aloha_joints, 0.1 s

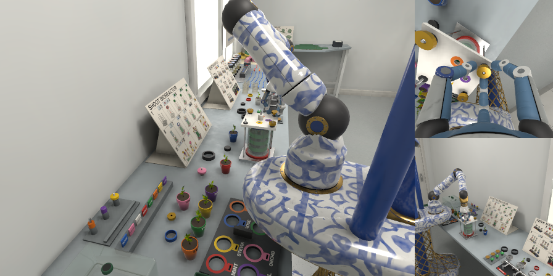R joints 9 48 -76 113 54 65 61, 244 -370 199, 1 0 -100, -98 -18 -1, 31, tips 0 -23 147, 21 12 147, -20 11 147. Torso joints 592. Base. Camera 60 607 602, 40 -78 -48, -89 -45 -2
[0.158, 0.840, -1.320, 1.976, 0.934, 1.128, 1.070, 0.22, 0.000, -0.023, 0.147, 0.021, 0.012, 0.147, -0.020, 0.011, 0.147, 0.592, 0.000, 0.000, 0.000]

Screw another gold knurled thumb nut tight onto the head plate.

[0.196, 0.751, -1.230, 1.973, 0.838, 1.059, 0.627, 0.22, 0.000, -0.023, 0.147, 0.021, 0.012, 0.147, -0.020, 0.011, 0.147, 0.592, 0.000, 0.000, 0.000]
